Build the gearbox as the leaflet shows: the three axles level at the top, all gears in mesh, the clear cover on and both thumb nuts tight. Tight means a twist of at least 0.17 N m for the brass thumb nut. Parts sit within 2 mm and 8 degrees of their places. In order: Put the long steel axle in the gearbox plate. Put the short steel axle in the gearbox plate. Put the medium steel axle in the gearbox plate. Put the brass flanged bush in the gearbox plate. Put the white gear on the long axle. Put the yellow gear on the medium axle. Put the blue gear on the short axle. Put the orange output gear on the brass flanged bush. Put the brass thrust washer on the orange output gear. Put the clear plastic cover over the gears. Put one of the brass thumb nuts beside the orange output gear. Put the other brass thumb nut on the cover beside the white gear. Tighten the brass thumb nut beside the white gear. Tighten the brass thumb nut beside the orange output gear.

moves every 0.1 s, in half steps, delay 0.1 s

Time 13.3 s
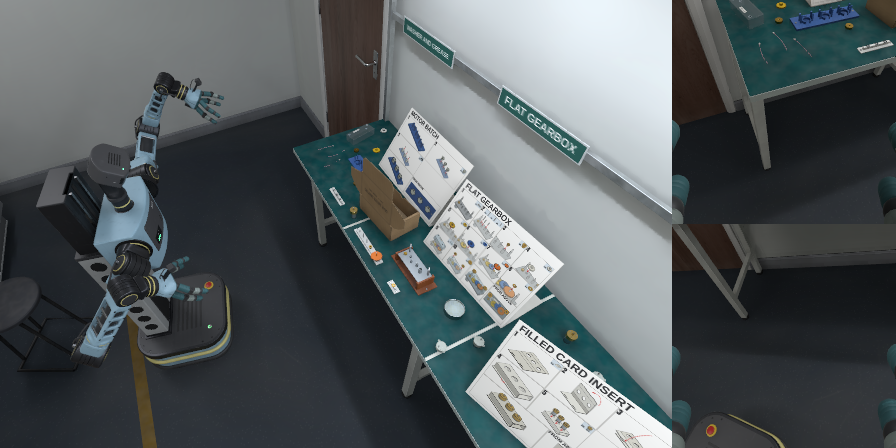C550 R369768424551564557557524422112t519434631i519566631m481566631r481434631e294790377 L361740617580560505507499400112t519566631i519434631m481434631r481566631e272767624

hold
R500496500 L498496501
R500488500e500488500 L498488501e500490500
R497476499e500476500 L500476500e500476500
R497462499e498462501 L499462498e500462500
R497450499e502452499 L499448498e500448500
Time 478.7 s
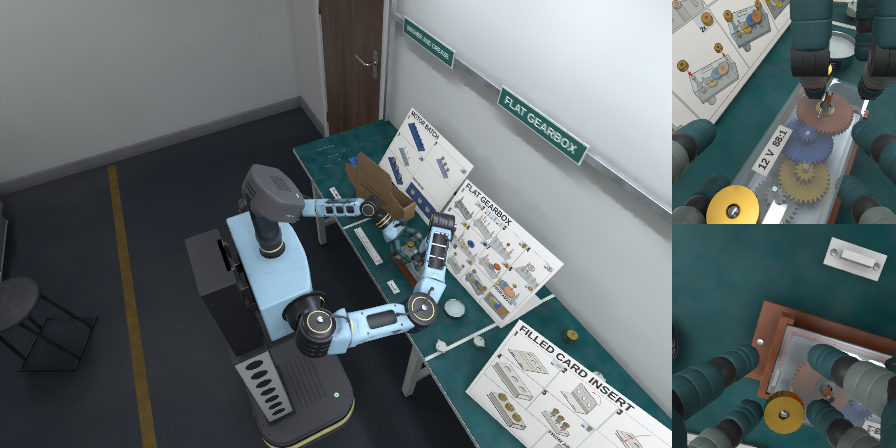C550 R561790442490599491431500573026t519479631i519521631m481521631r481479631e538742376 L552793463566553447437500422075t519545631i519454631m481460632r481540632e442778507

hold
hold
R497498499500506500500t500505500i500496500m500496500r500505500
R496500501502518499500
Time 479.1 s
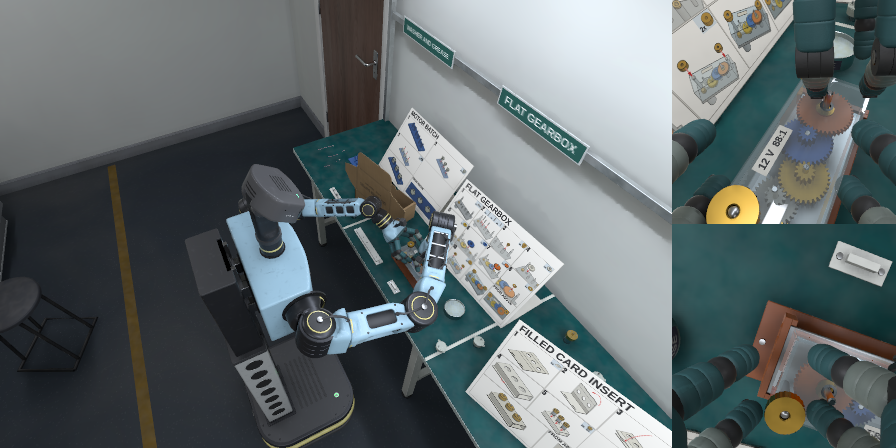C550 R561790442490599490430500571025t519480631i519521631m481521631r481480631e537742376 L552793463566553447437500422075t519545631i519454631m481460632r481540632e442778507

R493500504502556499500t500505500i500496500m500496500r500505500
R490500509502594499500t500504500i500496500m500498500r500499500
R490498514500626500500t500501500i500499500m500499500r500502500
R493498517500640500500t500503499i500496499m500494498r500507498
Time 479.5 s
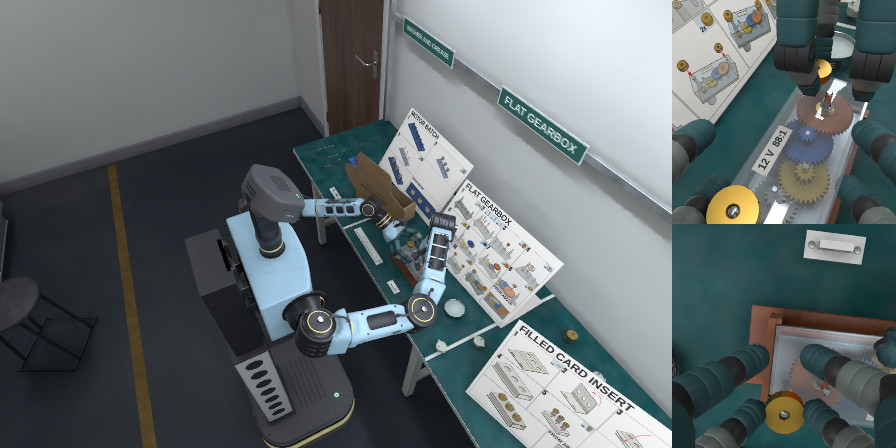C550 R560790443488599494455500589015t519485631i519516631m481519631r481481631e537743376 L552793463566553447437500422075t519545631i519454631m481460632r481540632e442778507

R497498518500646500500t500505498i500491497m500489496r500513496
R502500518502648499500t500508497i500487495m500484494r500516494e499516490
R503500518502648499500e499516490
R507498517502648499500t500503498i500494497e498514488
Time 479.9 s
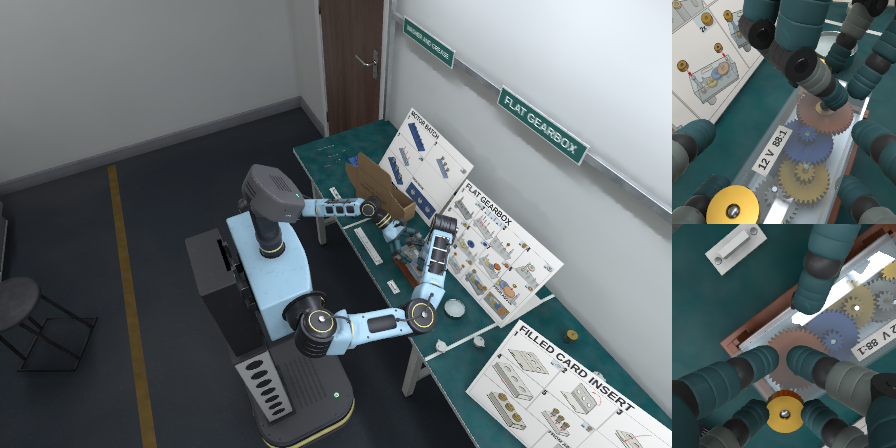C550 R560791447488599505539500592000t519492628i519506627m481517631r481483631e537747374 L552793463566553447437500422075t519545631i519454631m481460632r481540632e442778507

R511498513502648499500t500501499i500498499e498518492
R514498510503648501500t500495502i500507503m500495499r500505498e497516490
R517498507502648499500t500495502i500508503m500496499r500504498
R518498503502642499500t500497501i500505502m500494498r500507498
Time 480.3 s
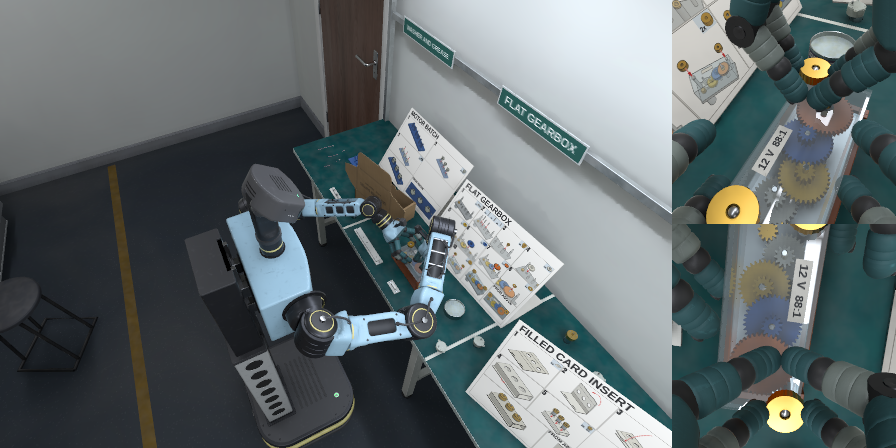C550 R562790449494599512589500545002t519490629i519508628m481518631r481483631e537749373 L552793463566553447437500422075t519545631i519454631m481460632r481540632e442778507

R513498500502606499500t500503498i500496498m500488495r500513495
Rt500505497i500492496m500485494r500515494
Rt500504498i500493497m500486495r500515494
hold
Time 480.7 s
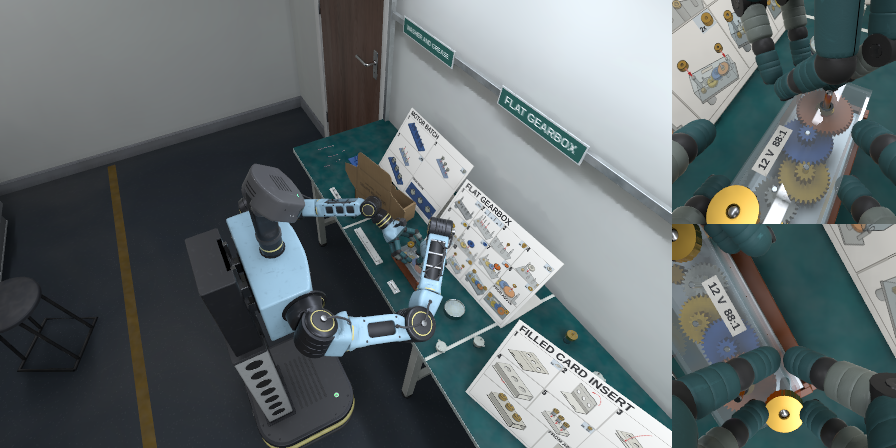C550 R564791450501599514600500493000t519491627i519506627m481517630r481483631e536751372 L552793463566553447437500422075t519545631i519454631m481460632r481540632e442778507

Rt500501500
hold
hold
R497498497500494500500t500498501i500503501m500490497r500510496
R495498497500482500500t500492503i500510503m500498499r500502499
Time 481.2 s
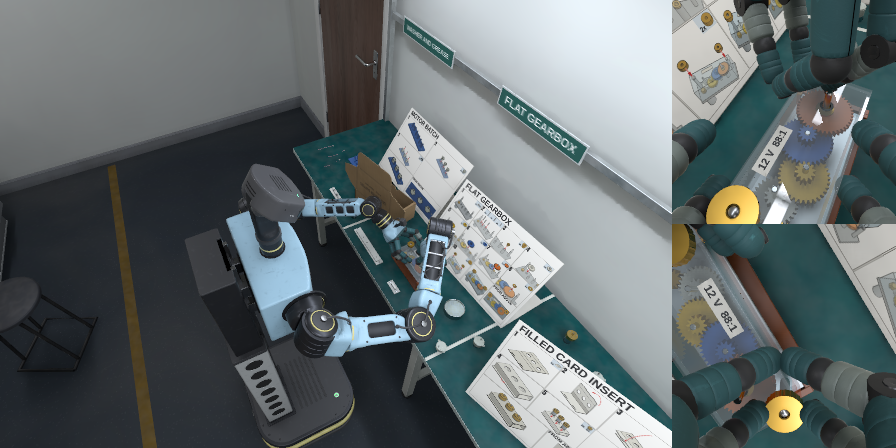C550 R564791450501599514600500491000t519491628i519506627m481517630r481483631e536751372 L552793463566553447437500422075t519545631i519454631m481460632r481540632e442778507

R489496497500442500500t500488503i500515504m500503500r500497500
R482496495500398500500m500504500r500496500
R479496492500364500500r500496500
R477496488500346500500m500503500r500498500
